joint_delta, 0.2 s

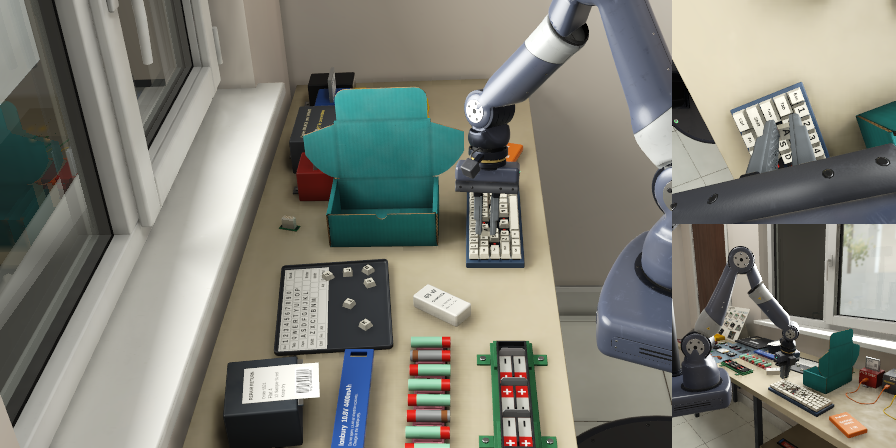R joints 10 35 106 17 46 -129, 417 -14 65, -6 22 -97, 96 29 1, 15. Torso joints 452. Base. Camera -133 1373 1057, 45 -71 -54, -87 -48 -9

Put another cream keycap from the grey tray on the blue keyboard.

R512507514487491450497 B500500500
